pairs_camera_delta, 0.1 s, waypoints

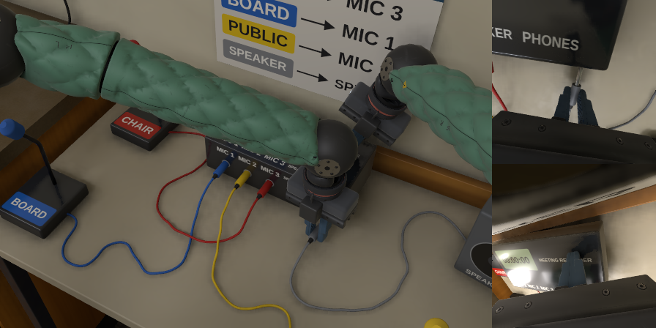R 198 -39 1046, -30 52 80, 80 59 -8, 0. L 126 119 983, 1 69 73, 81 42 -41, 13. Camera 832, 0 -69 -72

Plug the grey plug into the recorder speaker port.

R: position x=+0 y=+9 z=+9 rotation rx=-0.3 ry=+0.6 rz=-0.5 grip=+1 | L: position x=-54 y=-26 z=+17 rotation rx=-0.2 ry=-1.2 rz=-1.1 grip=-13
